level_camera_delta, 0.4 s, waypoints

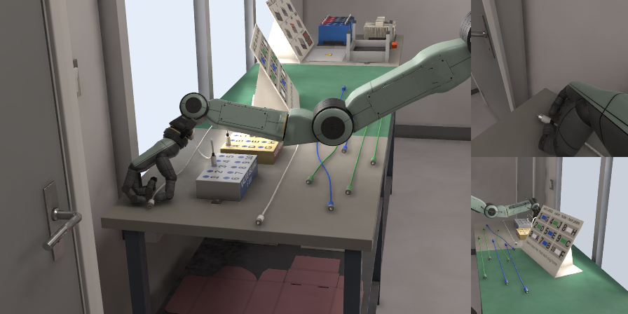R -228 672 1490, 5 88 -48, -100 1 -10, 9, tips 22 36 128, 24 76 130, 8 52 89, -14 48 80. Base. Camera 673, -1 35 94, 100 4 0

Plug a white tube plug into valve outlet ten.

R499505500500500500494t499504500i500494500m500501500r500500500 B500500500
